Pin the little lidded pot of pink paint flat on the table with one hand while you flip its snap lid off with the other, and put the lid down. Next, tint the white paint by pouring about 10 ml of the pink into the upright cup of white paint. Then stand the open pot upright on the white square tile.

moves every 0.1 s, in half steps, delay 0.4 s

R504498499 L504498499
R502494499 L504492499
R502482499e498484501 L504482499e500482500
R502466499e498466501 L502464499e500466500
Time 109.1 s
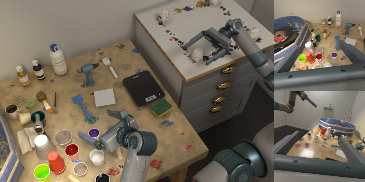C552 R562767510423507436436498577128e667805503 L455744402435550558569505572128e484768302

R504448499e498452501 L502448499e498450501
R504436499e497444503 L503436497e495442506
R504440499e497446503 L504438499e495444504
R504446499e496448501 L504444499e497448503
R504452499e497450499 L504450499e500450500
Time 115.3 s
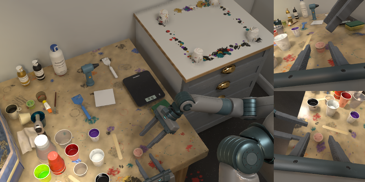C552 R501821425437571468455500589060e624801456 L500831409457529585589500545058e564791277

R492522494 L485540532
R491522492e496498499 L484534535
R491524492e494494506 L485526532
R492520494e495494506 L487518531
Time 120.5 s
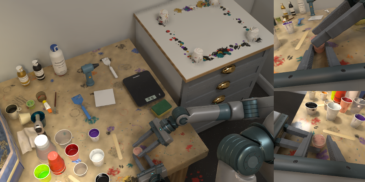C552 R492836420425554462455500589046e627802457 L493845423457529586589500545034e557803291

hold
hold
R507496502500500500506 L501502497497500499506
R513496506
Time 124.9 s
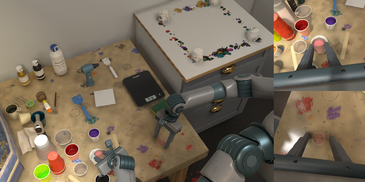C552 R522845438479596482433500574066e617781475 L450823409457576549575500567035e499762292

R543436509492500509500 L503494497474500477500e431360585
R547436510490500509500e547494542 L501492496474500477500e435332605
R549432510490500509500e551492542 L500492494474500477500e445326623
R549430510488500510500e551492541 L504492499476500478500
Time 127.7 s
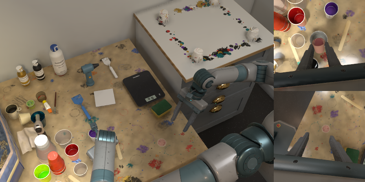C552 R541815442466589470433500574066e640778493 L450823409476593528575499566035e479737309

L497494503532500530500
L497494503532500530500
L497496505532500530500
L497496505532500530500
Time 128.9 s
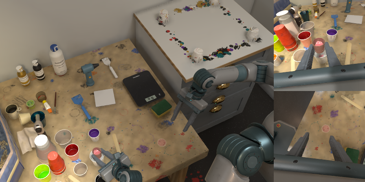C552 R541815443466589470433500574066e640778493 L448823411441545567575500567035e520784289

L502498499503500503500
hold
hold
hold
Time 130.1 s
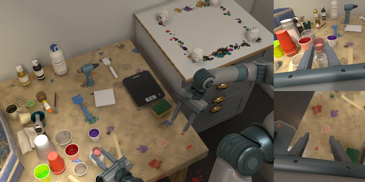C552 R541815443466589470433500574066e639778493 L447823413436528572575500567035e535797292

L505488627500510500500
L503486629500512500500
L503486629500512500500e435510598
L503484627499512498500e440508601
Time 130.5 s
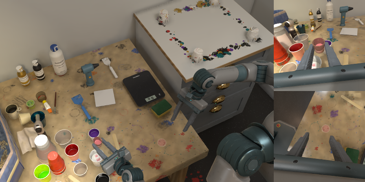C552 R541815443466589470433500574066e640778493 L447822428439528574578500563035e529800301

L505486627499512498500
L505488627500512500500
L503496623498512501500
L503506616500510500500
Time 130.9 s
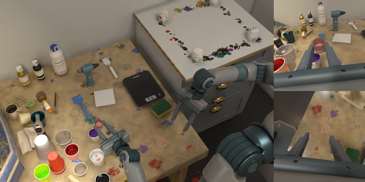C552 R541815443466589470433500574066e639778493 L447820451444528578581500558035e518804317

L502522606500508500500e483506600
L504536599500508500500e497510597
L504548593500508500500
L503554589500506500500
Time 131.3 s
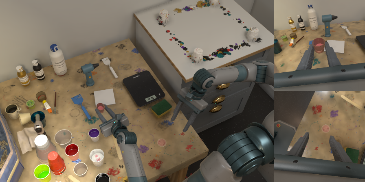C552 R541815443466589470433500574066e639778493 L447819473450529582585500552035e510805336

L504556585500506500500e497498589
L504556578500506500500e498494585
L503552562e500494573
L504548545e507498561
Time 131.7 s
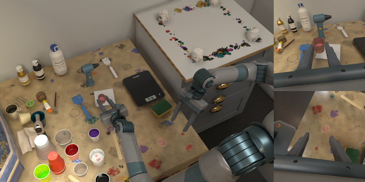C552 R541815443466589470433500574066e639778493 L447826491454528584588500548035e508806353

L504540526498502501500e510502543
L504532513
L503522503
L502512499
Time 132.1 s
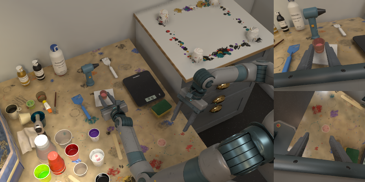C552 R541815443466589470433500574066e639778493 L447837505456528585589500546035e508806367

L502504499
hold
L502498499
hold
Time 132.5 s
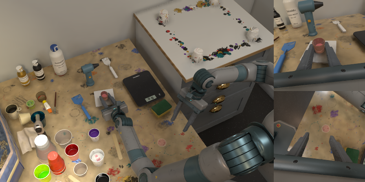C552 R541815443466589470433500574066e639778493 L447842507457529586589500545035e510806373

hold
L502500499
L502504499
hold
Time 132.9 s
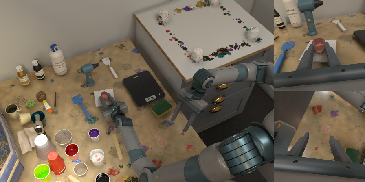C552 R541815443466589470433500574066e639778493 L447843507457529585589500545035e510807373

hold
hold
L504500499500500500527
L504498499
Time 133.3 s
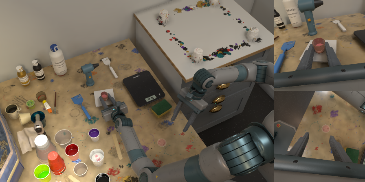C552 R541815443466589470433500574066e639778493 L447843507457528586589500545035e510807373

hold
L503496497
L505494494
L507488489
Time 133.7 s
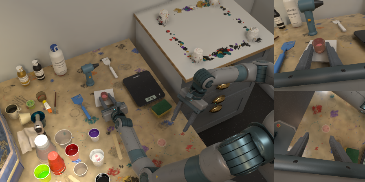C552 R541815443466589470433500574066e639778493 L447843507457528586589500545062e511807373

L511478482497500499500
L514468472
L518454465492500496500
L523440459487500494500
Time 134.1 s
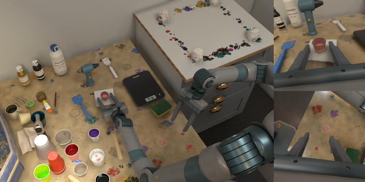C552 R541815443466589470433500574066e639778493 L448843507457528586589500545062e511807373

L524424457482500491500
L527418454478500490500e432442452
L526420456477500488500e434438464
L523428461480502490500e442442475
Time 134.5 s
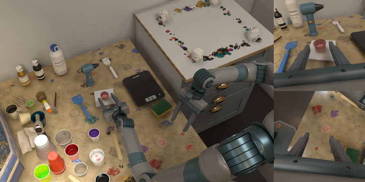C552 R541815443466589470433500574066e639778493 L450837502457531585589500545062e509806366

L518444471485502492500e455452485
L512460479488502495500e471466495
L507476489e484480501
hold
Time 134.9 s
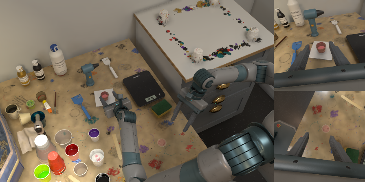C552 R541815443466589470433500574066e639778493 L454824494459544580589500546062e498797357

hold
hold
hold
hold
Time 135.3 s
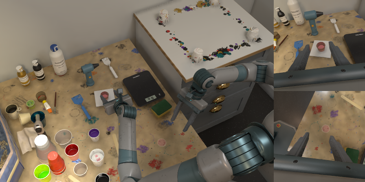C552 R541815443466589470433500574066e639778493 L456818491461551577589500545062e492791355

hold
hold
hold
hold
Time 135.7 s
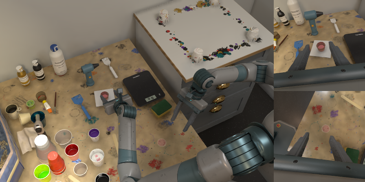C552 R541815443466589470433500574066e639778493 L456818491461551577589500545062e492790355

hold
hold
hold
hold
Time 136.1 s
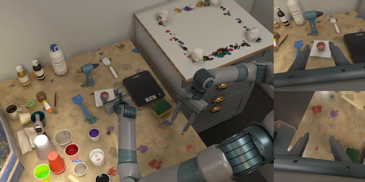C552 R541815443466589470433500574066e639778493 L456818491461551577589500545062e491790355

hold
hold
hold
hold
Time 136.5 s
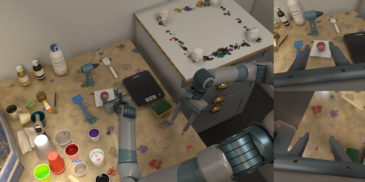C552 R541815443466589470433500574066e639778493 L456818491461551577589500545062e491790355

hold
hold
hold
hold
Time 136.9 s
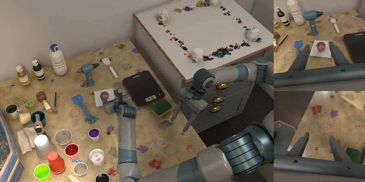C552 R541815443466589470433500574066e639778493 L456818491461551577589500545062e491790355

done
